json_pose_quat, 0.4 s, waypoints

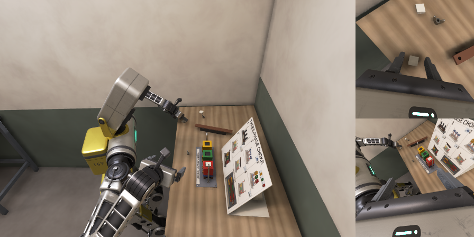R 245 -264 394, 38 72 -58, 83 -54 -13, 110. L 412 423 39, 53 24 -81, 40 -92 0, 52. Base. Camera 251 -742 988, 8 77 -63, 98 -16 -8
{"right": {"position": [0.245, -0.264, 0.394], "rotation": [0.265, -0.795, -0.398, -0.372], "gripper": 0.110}, "left": {"position": [0.412, 0.423, 0.039], "rotation": [0.065, -0.932, -0.195, -0.300], "gripper": 0.052}, "base": [0.000, 0.000, 0.000]}

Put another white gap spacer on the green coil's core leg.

{"left": {"position": [0.414, 0.422, 0.020], "rotation": [0.061, -0.931, -0.196, -0.300], "gripper": 0.044}}
